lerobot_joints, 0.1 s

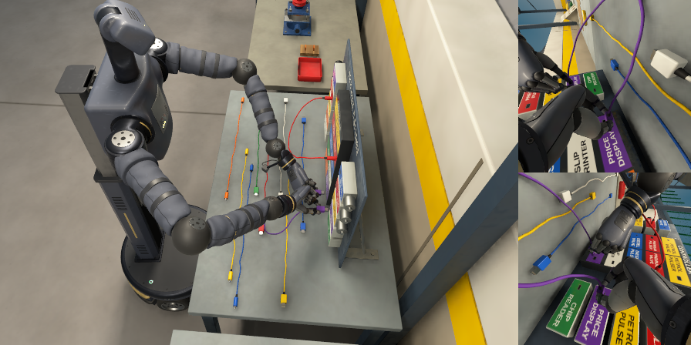R joints 88 55 -118 99 -17 -10 39, 638 -224 141, 81 -11 -57, 13 99 0, 6, tips 15 31 124, 16 60 125, 7 45 63, -10 42 56, -22 41 51. L joints 77 7 -116 72 -8 -22 37, 649 -106 70, 82 -3 -57, 4 100 0, 6, tips 15 -32 124, 15 -61 126, 6 -45 63, -11 -43 56, -22 -42 51. Torso joints 737. Base. Camera 435 -960 1260, 0 62 -78, 100 -1 0
{"right_j1.pos": 87.7, "right_j2.pos": 55.1, "right_j3.pos": -118.3, "right_j4.pos": 99.0, "right_j5.pos": -17.3, "right_j6.pos": -10.1, "right_j7.pos": 38.5, "right_grip.pos": 6, "right_thumb_x.pos": 14.7, "right_thumb_y.pos": 31.3, "right_thumb_z.pos": 123.6, "right_index_x.pos": 15.6, "right_index_y.pos": 59.8, "right_index_z.pos": 125.0, "right_middle_x.pos": 7.0, "right_middle_y.pos": 45.0, "right_middle_z.pos": 63.2, "right_ring_x.pos": -9.9, "right_ring_y.pos": 42.0, "right_ring_z.pos": 56.1, "right_little_x.pos": -21.9, "right_little_y.pos": 41.3, "right_little_z.pos": 51.1, "left_j1.pos": 76.5, "left_j2.pos": 6.8, "left_j3.pos": -116.4, "left_j4.pos": 71.5, "left_j5.pos": -7.7, "left_j6.pos": -21.5, "left_j7.pos": 37.2, "left_grip.pos": 6, "left_thumb_x.pos": 14.8, "left_thumb_y.pos": -32.1, "left_thumb_z.pos": 124.1, "left_index_x.pos": 15.4, "left_index_y.pos": -60.5, "left_index_z.pos": 125.9, "left_middle_x.pos": 6.5, "left_middle_y.pos": -45.2, "left_middle_z.pos": 63.0, "left_ring_x.pos": -10.5, "left_ring_y.pos": -42.6, "left_ring_z.pos": 56.1, "left_little_x.pos": -22.1, "left_little_y.pos": -42.1, "left_little_z.pos": 50.9, "t1.pos": 737.5, "forward.pos": 0.0, "left.pos": 0.0, "turn_left.pos": 0.0}

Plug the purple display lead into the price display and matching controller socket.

{"right_j1.pos": 87.1, "right_j2.pos": 55.1, "right_j3.pos": -117.0, "right_j4.pos": 97.7, "right_j5.pos": -18.3, "right_j6.pos": -6.8, "right_j7.pos": 38.2, "right_grip.pos": 0, "right_thumb_x.pos": 16.6, "right_thumb_y.pos": 45.8, "right_thumb_z.pos": 118.9, "right_index_x.pos": 17.5, "right_index_y.pos": 46.3, "right_index_z.pos": 120.1, "right_middle_x.pos": 6.9, "right_middle_y.pos": 44.6, "right_middle_z.pos": 63.2, "right_ring_x.pos": -10.0, "right_ring_y.pos": 42.2, "right_ring_z.pos": 55.8, "right_little_x.pos": -21.4, "right_little_y.pos": 40.9, "right_little_z.pos": 51.6, "left_j1.pos": 77.5, "left_j2.pos": 7.1, "left_j3.pos": -116.4, "left_j4.pos": 71.8, "left_j5.pos": -7.9, "left_j6.pos": -19.0, "left_j7.pos": 36.9, "left_grip.pos": 0, "left_thumb_x.pos": 16.1, "left_thumb_y.pos": -47.5, "left_thumb_z.pos": 119.2, "left_index_x.pos": 18.2, "left_index_y.pos": -43.6, "left_index_z.pos": 119.7, "left_middle_x.pos": 6.5, "left_middle_y.pos": -45.2, "left_middle_z.pos": 63.0, "left_ring_x.pos": -10.7, "left_ring_y.pos": -42.8, "left_ring_z.pos": 56.1, "left_little_x.pos": -21.6, "left_little_y.pos": -41.7, "left_little_z.pos": 50.8, "t1.pos": 737.4, "forward.pos": 0.2, "left.pos": 0.0, "turn_left.pos": 0.0}
